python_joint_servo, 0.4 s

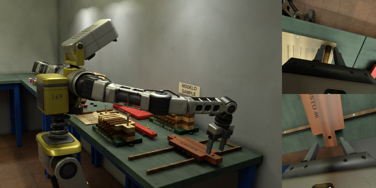R joints 79 60 -79 47 -84 90 -104, 490 -513 937, 0 20 -98, 100 0 0, 68. L joints 81 105 -102 113 -94 81 -172, 222 494 886, -19 0 -98, 0 100 0, 30. Torso joints 433. Base. Camera -403 -1316 1400, 52 83 -19, 85 -53 3
right.servo_j([1.378, 1.044, -1.382, 0.818, -1.458, 1.567, -1.811])
right.gripper.move(0.068)
left.servo_j([1.414, 1.830, -1.780, 1.967, -1.648, 1.415, -2.997])
left.gripper.move(0.030)
torso.move(0.433)
base.move(0.000, 0.000, 0.000)

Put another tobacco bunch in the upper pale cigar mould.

left.servo_j([1.412, 1.828, -1.781, 1.965, -1.648, 1.411, -2.997])
left.gripper.move(0.015)
